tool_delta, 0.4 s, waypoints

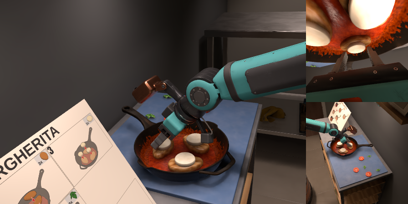R -13 457 695, -52 79 34, -54 0 -84, 59. Camera 518, -4 44 90, 100 8 0

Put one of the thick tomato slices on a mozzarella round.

R466425486506500508500
